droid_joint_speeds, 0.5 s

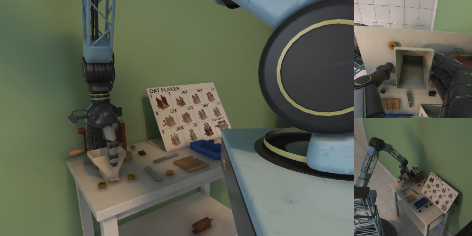R joints 29 38 -16 111 17 33 -5, 524 -407 879, 0 -1 -100, 64 -77 1, 99, tips 0 -62 176, 30 60 178, 0 60 178, -30 60 178. Torso joints 507. Base. Camera 216 295 1155, 9 -97 -22, -100 -9 -4

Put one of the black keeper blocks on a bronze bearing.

[-0.09, -0.23, -0.08, 0.08, -0.09, 0.16, 0.08, 0.34, 0.000, 0.000, 0.000, 0.000, 0.000, 0.000, 0.000, 0.000, 0.000, 0.000, 0.000, 0.000, 0.000, 0.000, 0.000, 0.000]
